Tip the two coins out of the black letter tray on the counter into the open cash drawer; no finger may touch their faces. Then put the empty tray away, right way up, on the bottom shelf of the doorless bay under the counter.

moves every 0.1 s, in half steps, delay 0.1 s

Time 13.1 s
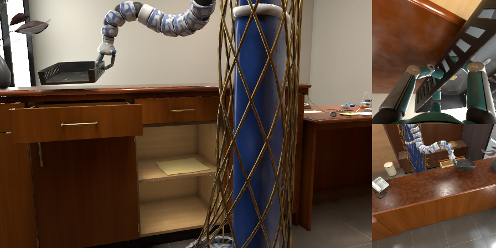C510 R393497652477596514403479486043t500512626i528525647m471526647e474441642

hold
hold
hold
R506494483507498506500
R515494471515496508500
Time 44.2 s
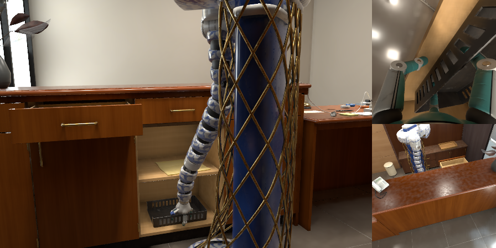C510 R493723678494595530475470592084t500477646i555532647m444532646e518597632

Re510494519
hold
Re509492525
hold
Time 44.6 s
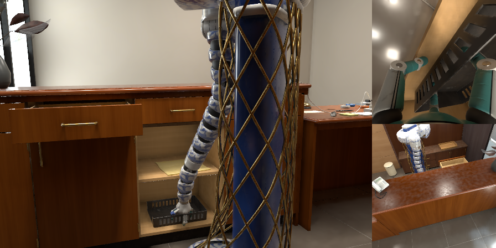C510 R494723678494595530475469592084t500477646i555532647m444532646e519597634

Re506492526
R502496500e506492526
Re506490528
Re502492525
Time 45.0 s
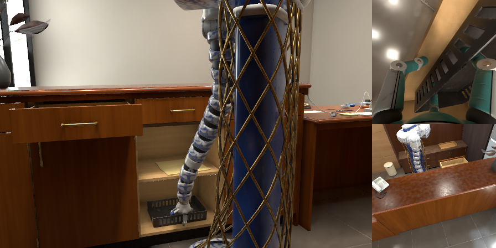C510 R493723678494595530475469592084t500477646i555532647m444532646e519596637

Re498492524
hold
Re496492524
Re494492525
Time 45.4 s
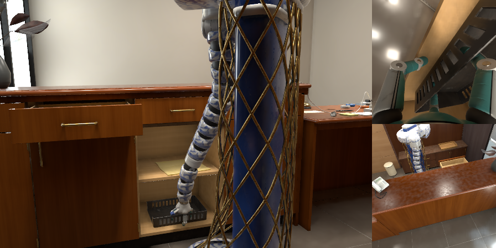C510 R493723678494595530475470592084t500477646i555532647m444532646e519595640

hold
Re491492522
Re489492522
R502496499
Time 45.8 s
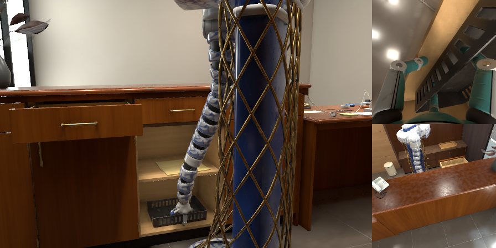C510 R493723678494595530475469592084t500477646i555532647m444532646e519594643

R505492495502500500500e502490517
R504484493504500501500e518490512
R501476496506500501500
R502474500508500502500m501499501
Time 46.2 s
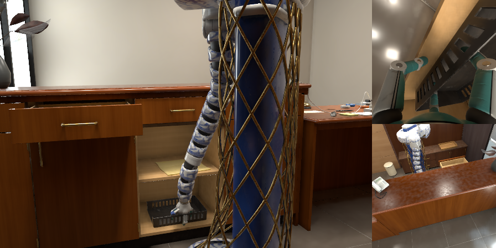C510 R494722677494595531475468591084t500477646i555532647m444532646e519592646

R499472498507500504500
R499466496512500503500e529482509
R503452495516500504500e537476517
R499440487519500507500e541470516
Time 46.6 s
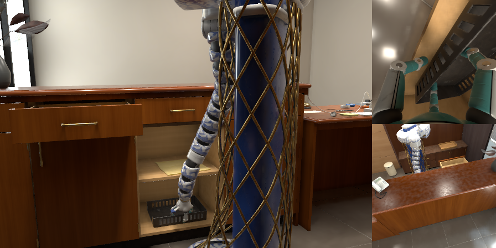C510 R494717677492593536475463590084t500477646i555532647m445531647e524590647

R508434475519500507500e552472508
R518438442517500506500e556478490
R526444407515500506500e556488472
R532448382513500505500e553498459
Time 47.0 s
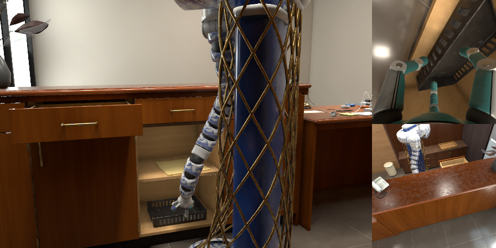C510 R495707671489589545476454585083t500477646i555532647m445531647e532586649

R535452377512500503500
R537458379512500503500e555512439
R531464392510502502500e550516438
R522472413508502502500
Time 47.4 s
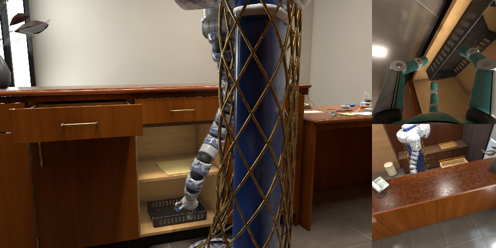C510 R501699652487585551477447582083t500477646i555532647m445531647e541585642

R517480436506502499500
hold
R508496485502500499500
hold
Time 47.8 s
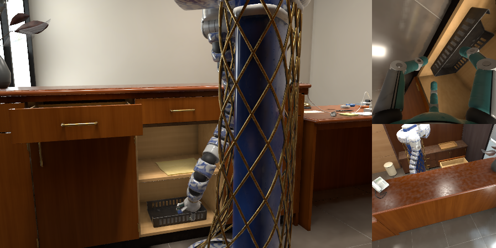C510 R503695642487583554478444580083t500477646i555532647m445531647e546587634

hold
hold
hold
hold
R500500498
hold
hold
R500500498
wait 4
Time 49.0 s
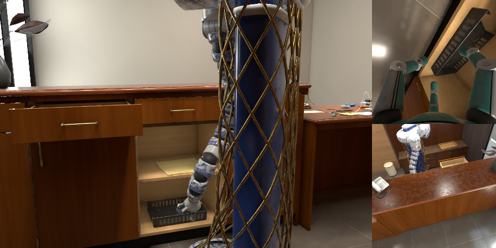C510 R504695642487583554478444580083t500477646i555532647m445531647e546588634

hold
hold
hold
hold
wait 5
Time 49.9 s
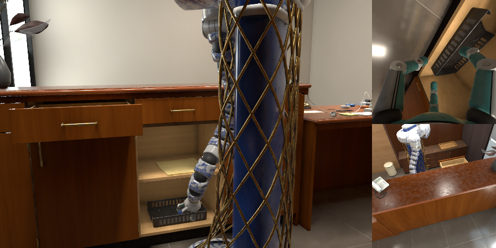C510 R504695642487583554478444580083t500477646i555532647m445531647e546588634

hold
hold
hold
hold
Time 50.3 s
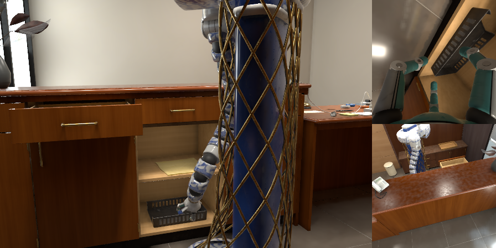C510 R504695642487583554478444580083t500477646i555532647m445531647e546588634

done
